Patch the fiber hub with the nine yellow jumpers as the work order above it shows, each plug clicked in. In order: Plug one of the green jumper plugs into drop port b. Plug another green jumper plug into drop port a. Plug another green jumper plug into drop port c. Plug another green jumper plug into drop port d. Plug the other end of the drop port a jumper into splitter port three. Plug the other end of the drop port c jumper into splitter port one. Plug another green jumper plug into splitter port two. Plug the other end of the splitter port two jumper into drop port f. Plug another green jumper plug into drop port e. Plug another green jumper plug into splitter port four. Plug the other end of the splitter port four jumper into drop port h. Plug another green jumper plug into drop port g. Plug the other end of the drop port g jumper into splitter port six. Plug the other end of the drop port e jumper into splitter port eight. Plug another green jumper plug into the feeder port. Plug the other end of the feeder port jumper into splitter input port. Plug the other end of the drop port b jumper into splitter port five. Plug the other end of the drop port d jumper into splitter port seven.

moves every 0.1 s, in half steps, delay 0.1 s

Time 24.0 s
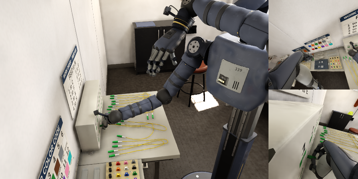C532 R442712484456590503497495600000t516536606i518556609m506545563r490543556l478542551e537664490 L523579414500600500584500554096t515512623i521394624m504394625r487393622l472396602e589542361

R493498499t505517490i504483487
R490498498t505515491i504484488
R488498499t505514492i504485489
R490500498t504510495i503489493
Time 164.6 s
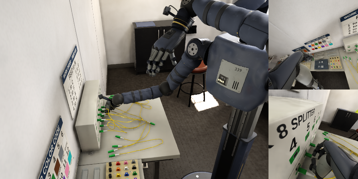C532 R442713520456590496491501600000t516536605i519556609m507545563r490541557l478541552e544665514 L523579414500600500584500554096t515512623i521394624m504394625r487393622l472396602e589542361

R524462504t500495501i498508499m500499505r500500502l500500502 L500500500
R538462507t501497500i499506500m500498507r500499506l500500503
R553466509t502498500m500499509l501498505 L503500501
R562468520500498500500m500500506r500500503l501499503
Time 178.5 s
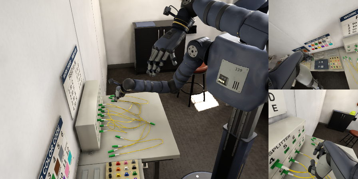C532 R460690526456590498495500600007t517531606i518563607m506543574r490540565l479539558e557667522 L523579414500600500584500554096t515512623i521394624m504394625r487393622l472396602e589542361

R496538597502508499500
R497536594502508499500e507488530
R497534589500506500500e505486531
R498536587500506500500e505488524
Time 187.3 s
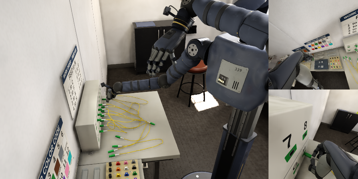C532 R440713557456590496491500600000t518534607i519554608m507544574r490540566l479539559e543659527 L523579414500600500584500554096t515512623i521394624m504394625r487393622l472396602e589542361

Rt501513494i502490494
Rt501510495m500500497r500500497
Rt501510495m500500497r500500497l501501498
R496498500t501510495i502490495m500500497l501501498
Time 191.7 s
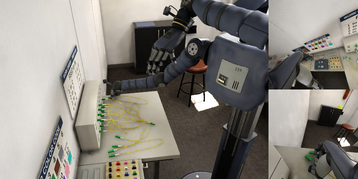C532 R446719576457590509521500598007t517531606i518563607m506543574r490540566l479539560e538656527 L523579415500600500584500554096t515512623i521394624m504394625r487393622l472396602e589542361

R497516497
R498504496
R498502490
R493502485
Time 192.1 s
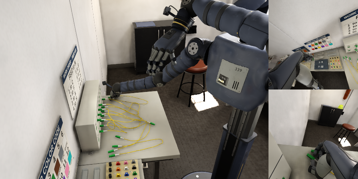C532 R445721575457590509521500598007t517531606i518563607m506543574r490540566l479539560e535655526 L523579414500600500584500554096t515512623i521394624m504394625r487393622l472396602e589542361

R492500484i500499501
R492502484
R495504494
R502504504
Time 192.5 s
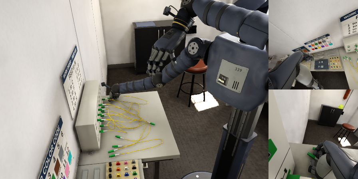C532 R443722572457590509521500598007t517531606i518563608m506543574r490540566l479539560e534655524 L523579414500600500584500554096t515512623i521394624m504394625r487393622l472396602e589542361

R503502505i500500499
hold
hold
Rt500504500i500496500
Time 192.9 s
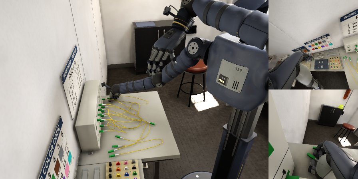C532 R444722573457590509521500598007t517531606i518563608m506543574r490540566l479539560e533654524 L523579415500600500584500554096t515512623i521394624m504394625r487393622l472396602e589542361

hold
Ri501495500
Rt501502500i501495500
Ri501495500
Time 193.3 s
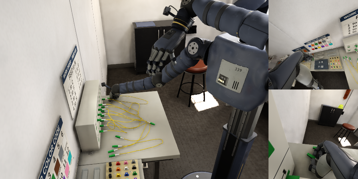C532 R443722572457590509521500598001t517535606i518559608m506543574r490540566l479539560e533654524 L523579414500600500584500554096t515512623i521394624m504394625r487393622l472396602e589542361

Rt501497500i500499500
Rt500501499i500498498m500500499r500500499l500500499
Rt500505497i500496496m500500497r500500497l501500497
Rt500507497i501494496
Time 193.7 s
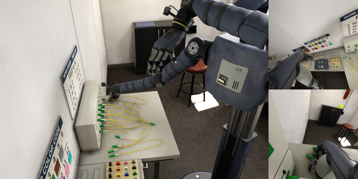C532 R443722573457590509521500598001t518534606i519557607m506544574r490540565l478539559e533654524 L523579414500600500584500554096t515512623i521394624m504394625r487393622l472396602e589542361

Rm500500497r500500497l501501497
Rt501506498i501493497m500500497r500500497l501501497
Rm500500497
Rm500500497r500500497l500500498
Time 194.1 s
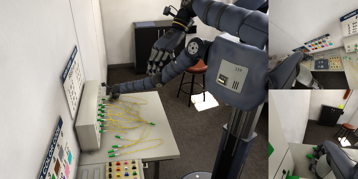C532 R444722573457590509521500598000t518535606i519556607m506544570r490540561l479540555e533654524 L523579414500600500584500554096t515512623i521394624m504394625r487393622l472396602e589542361

R502496499t501509496i502491495m500500497r500500497l500500498
R513484499500498500500t502515492i503485491m500500497
R523470498500496500500t502518489i504483488m500500497r500501498l500501498e548520526
R528460498500496500500t502519489i503482488m500500497
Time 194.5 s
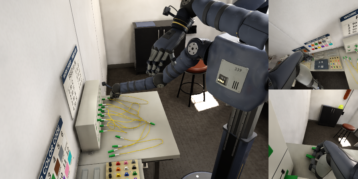C532 R445720572457590509520500598000t518535606i519556608m506544566r491540559l479540553e536656525 L523579414500600500584500554096t515512623i521394624m504394625r487393622l472396602e589542361

R530458497500494500500i504482487m500501498
R529462491500492500500m500501498r499501499l500501499
R528464485502492499500t504519488
R527466472502488499500
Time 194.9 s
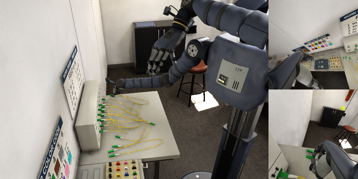C532 R452711571457590507515500599000t516536606i518556609m506545563r490541557l478541552e547660530 L523579415500600500584500554096t515512623i521394624m504394625r487393622l472396602e589542361

R524472460502484499500r500501499
R518480450503482501500
R511484442504480500500e531508505
R497498437504480498500
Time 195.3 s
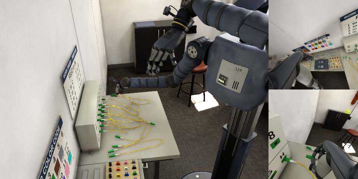C532 R456705561456590504503497600000t517536606i518556609m506545563r490542556l478541551e557663532 L523579415500600500584500554096t515512623i521394624m504394625r487393622l472396602e589542361

R484508437502482499500
R469516444501484502500
R459518455501488502500
R456518472500494500500
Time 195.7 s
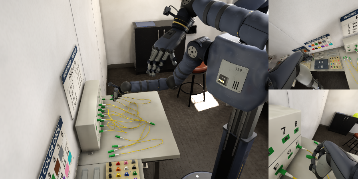C532 R452708548456590500490495599000t517536606i518556609m506545563r490542556l478541551e558664530 L523579414500600500584500554096t515512623i521394624m504394625r487393622l472396602e589542361

R456516485
R459514493500498500500
R465510496
R481504498
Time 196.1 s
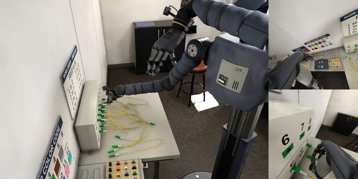C532 R442711545456590499487495599000t517536606i518556609m506545563r490542556l478541551e549663525 L523579414500600500584500554096t515512623i521394624m504394625r487393622l472396602e589542361

R496500500
hold
hold
hold
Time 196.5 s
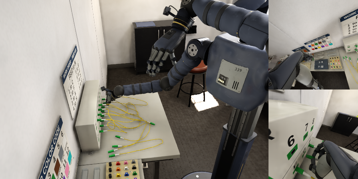C532 R441711545456590499487495599000t517536606i518556609m506545563r490542556l478541551e546662524 L523579414500600500584500554096t515512623i521394624m504394625r487393622l472396602e589542361

R496500502
R491500504
R490498502
R493498499
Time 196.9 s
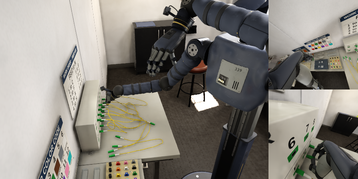C532 R440711546456590499487495599000t517536606i518556609m506545563r490542556l478541551e545662524 L523579414500600500584500554096t515512623i521394624m504394625r487393622l472396602e589542361

R495500498
R496500500
R495500498
R493500499
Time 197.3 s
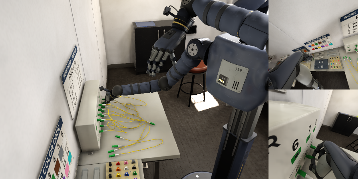C532 R438711545456590499487495599000t517536606i518556609m506545563r490542556l478541551e544661523 L523579414500600500584500554096t515512623i521394624m504394625r487393622l472396602e589542361

R492498497
R492498497
R494500496
hold
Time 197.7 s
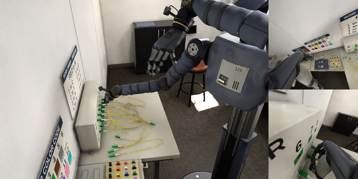C532 R437711545456590499487495599000t517536606i518556609m506545563r490542556l478541551e542661522 L523579415500600500584500554096t515512623i521394624m504394625r487393622l472396602e589542361

hold
R492498497t504518490r500501499
R489496496500500500500t504516491i504484489
R489498494t504515492i503485490
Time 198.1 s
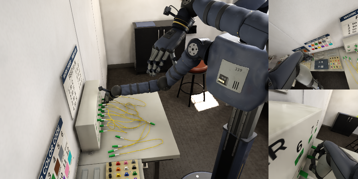C532 R437711545456590499488495599000t516536606i518556609m506545563r490542556l478541551e542661522 L523579415500600500584500554096t515512623i521394624m504394625r487393622l472396602e589542361

Rt503511495i502489493
R497500499t501504498i501496498e499496507
R505502502t499499500i499501500
R507502501t499497500i498502500
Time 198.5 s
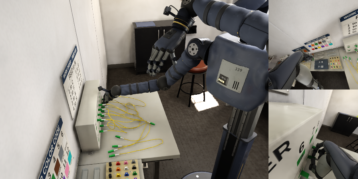C532 R436711545456590499487495599000t517536606i520556609m506545563r490543556l478541551e541660522 L523579414500600500584500554096t515512623i521394624m504394625r487393622l472396602e589542361

R507502501t499496500i499504500
R509504500497502499500t500496500i499503500
R515506500496504500500t500499500i499503500m500500501r500499501
R517508499494504501500m500499505r500499502l501498503
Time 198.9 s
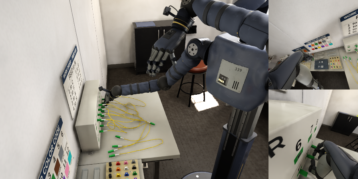C532 R438712545456590498488497599005t516532606i518560609m506545563r490543556l478541551e542661523 L523579414500600500584500554096t515512623i521394624m504394625r487393622l472396602e589542361

R517508499493504499500t501501500i500502499m500499506r500498506l500498505
R511504499i500501499m500500506r500499504l500499504
Rm500500506l500500502
Rm500500502r500500502l500500502
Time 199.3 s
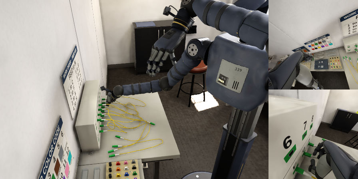C532 R441713545456590496491500600005t517533606i518562608m506544569r490541561l478540555e545662523 L523579414500600500584500554096t515512623i521394624m504394625r487393622l472396602e589542361

Rt500504500i500496500m500500504r500499505l501499504
Rt500505500i500495500
hold
Ri500495500
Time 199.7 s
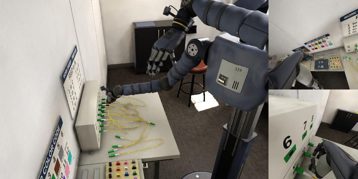C532 R441713545456590496491500600000t517536606i518558608m506544573r490540565l479539559e545662523 L523579414500600500584500554096t515512623i521394624m504394625r487393622l472396602e589542361

Ri500499500
hold
Rt501499499i501497498
Rt501503497i502493496m500500498r500501498l500501498
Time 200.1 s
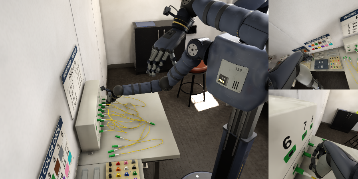C532 R441713545456590496491500600000t517538606i518557608m506544574r490540566l479539559e545662523 L523579415500600500584500554096t515512623i521394624m504394625r487393622l472396602e589542361

Rt501508495i502489494m500500497r500500497l501500497
Rt501509494i502490494m500500497
Rt501510495i501490495m500500497r500500497l501500497
R497500499m500500497r500500497
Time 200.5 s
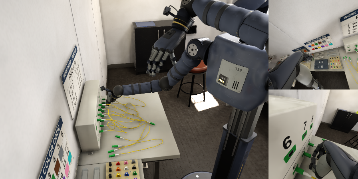C532 R441713545456590496491500600000t518538605i519553606m507544571r490540563l479539557e545662523 L523579415500600500584500554096t515512623i521394624m504394625r487393622l472396602e589542361

R495498498m500500497l500500498
R487496495i498490494m500500497r500500497l500500498
R483496492i497490493m500500497l500500498
R480494490
